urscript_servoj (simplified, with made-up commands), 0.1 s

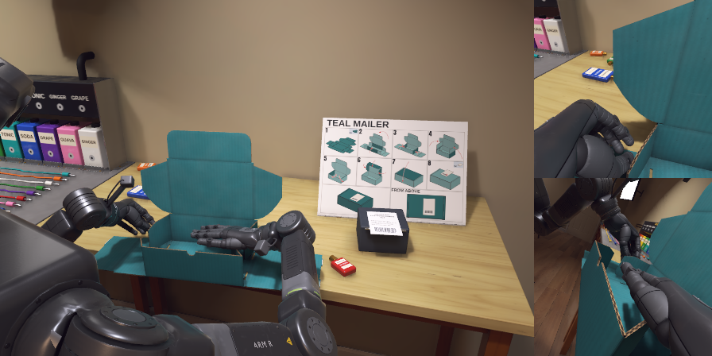R joints 58 13 -47 63 105 -75 -59, 501 48 15, -23 44 -87, 1 89 45, 28, tips 58 103 74, 26 141 100, 5 150 106, -17 145 97, -40 123 85. L joints 18 34 -13 132 5 -91 90, 486 267 60, 53 -32 -79, -60 -80 -8, 5, tips 14 -38 123, 23 -58 126, 4 -57 125, -12 -57 122, -27 -58 109. Torso joints 262. Base. Camera -130 -514 608, 76 51 -40, 55 -84 -2
right: servoj([1.0161, 0.2285, -0.8247, 1.1059, 1.8299, -1.3021, -1.0221])
right: rq_move(181)
right: set_thumb([0.058, 0.103, 0.074])
right: set_index([0.026, 0.141, 0.100])
right: set_middle([0.005, 0.150, 0.106])
right: set_ring([-0.017, 0.145, 0.097])
right: set_little([-0.040, 0.123, 0.085])
left: servoj([0.3211, 0.5894, -0.2325, 2.2972, 0.0859, -1.5877, 1.5645])
left: rq_move(242)
left: set_thumb([0.014, -0.038, 0.123])
left: set_index([0.023, -0.058, 0.126])
left: set_middle([0.004, -0.057, 0.125])
left: set_ring([-0.012, -0.057, 0.122])
left: set_little([-0.027, -0.058, 0.109])
set_torso([0.262])
set_base([0.000, 0.000, 0.0000])

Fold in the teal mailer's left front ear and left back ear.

right: servoj([1.0064, 0.2265, -0.8206, 1.0963, 1.8376, -1.3039, -1.0313])
right: rq_move(182)
right: set_thumb([0.054, 0.104, 0.074])
right: set_index([0.027, 0.143, 0.097])
right: set_middle([0.005, 0.153, 0.102])
left: servoj([0.3337, 0.5721, -0.2626, 2.3006, 0.0974, -1.5734, 1.5432])
left: rq_move(206)
left: set_thumb([0.015, -0.028, 0.125])
left: set_index([0.021, -0.062, 0.126])
left: set_middle([0.004, -0.062, 0.125])
left: set_ring([-0.012, -0.062, 0.122])
left: set_little([-0.027, -0.064, 0.109])
set_base([0.000, 0.000, -0.0002])
